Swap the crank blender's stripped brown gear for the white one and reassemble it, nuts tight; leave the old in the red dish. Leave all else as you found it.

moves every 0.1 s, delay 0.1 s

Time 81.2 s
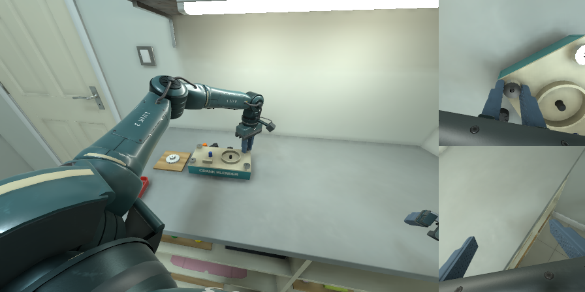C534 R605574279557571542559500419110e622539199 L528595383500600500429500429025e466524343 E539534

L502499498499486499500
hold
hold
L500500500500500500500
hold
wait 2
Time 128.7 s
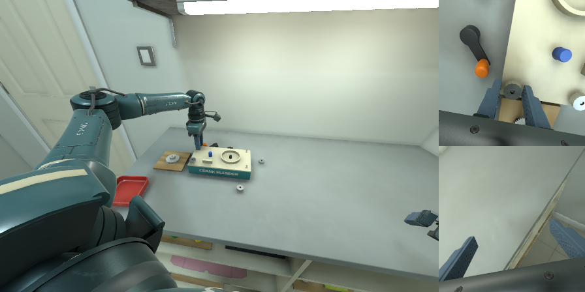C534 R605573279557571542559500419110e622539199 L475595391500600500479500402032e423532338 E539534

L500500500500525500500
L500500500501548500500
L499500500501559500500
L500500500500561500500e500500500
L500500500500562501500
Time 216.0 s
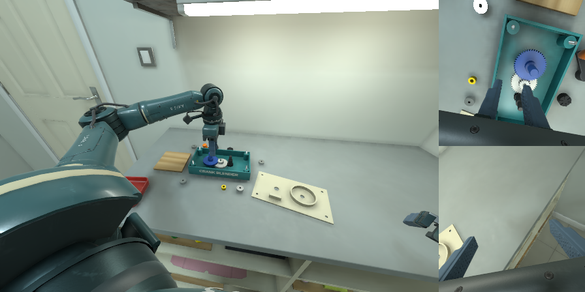C534 R605574279557571542559500419110e622539199 L492585367500600500516500599031e423542338 E539534

L521505451e508499504
L516515461e507503504
L511525472
L506530486
L503528495
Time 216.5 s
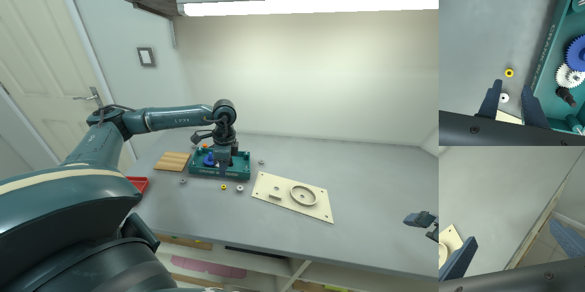C534 R605574279557571542559500419110e622539199 L501592343500600500516500599031e426542340 E539534

L500518499
hold
hold
hold
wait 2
L500513500
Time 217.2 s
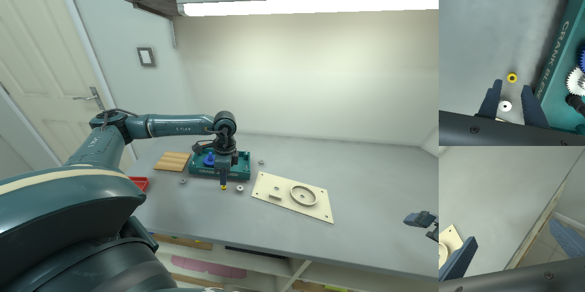C534 R605574279557571542559500419110e622539199 L502598343500600500516500599031e427545340 E539534

L500525501
L500527501
L500520500
L500511500
hold
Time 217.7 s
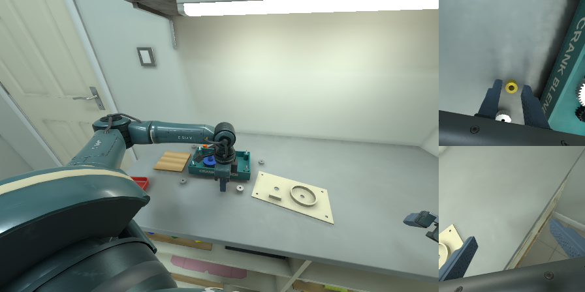C534 R605574279557571542559500419110e622539199 L502608343500600500516500599031e427548340 E539534

L500500500
L500499499500500500470
hold
L500500500
hold
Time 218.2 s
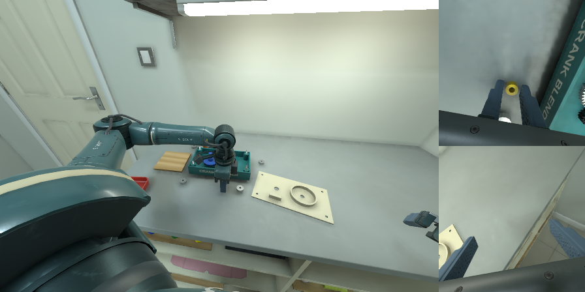C534 R605574279557571542559500419110e622539199 L502609343500600500516500599021e427548340 E539534

hold
hold
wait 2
L500484500
L500467501
L499456505
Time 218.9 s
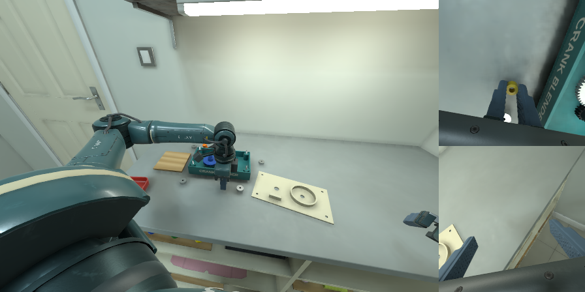C534 R605574279557571542559500419110e622539199 L502604343500600500516500599017e427548339 E539534

L498455512
L497467529
L495482544e504491503
L493493556
L493499557
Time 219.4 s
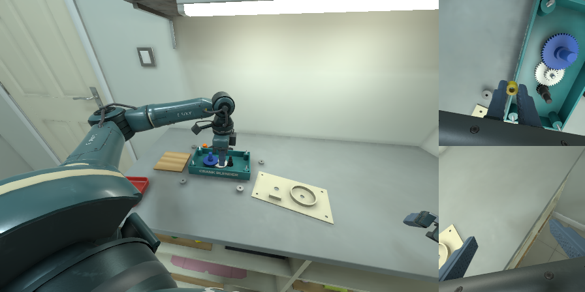C534 R605574279557571542559500419110e622539199 L500588355500600500516500599017e427542340 E539534

L494507545
L496511529
L498509514
hold
hold
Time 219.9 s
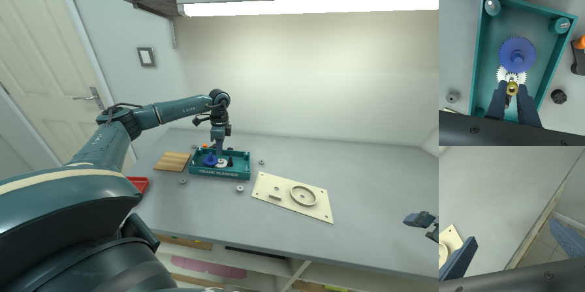C534 R605574279557571542559500419110e622539199 L498591374500600500516500599017e431543341 E539534

hold
L503507499
L505514499
L504516499
L501514500
